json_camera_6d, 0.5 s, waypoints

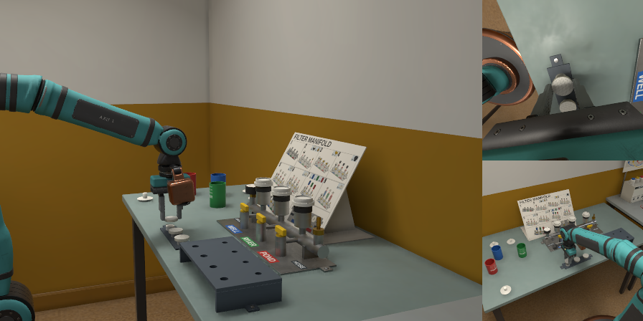R -209 164 1445, 0 99 16, 93 -5 36, 39. Camera 439, 0 -99 -16
{"arm": {"position": [-0.209, 0.164, 1.445], "rotation": [-0.359, -0.149, 0.921, 0.933, -0.053, 0.356], "gripper": 0.039}}

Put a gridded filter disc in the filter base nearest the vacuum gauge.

{"arm": {"position": [-0.051, 0.062, 1.451], "rotation": [-0.360, -0.151, 0.921, 0.933, -0.056, 0.355], "gripper": 0.034}}
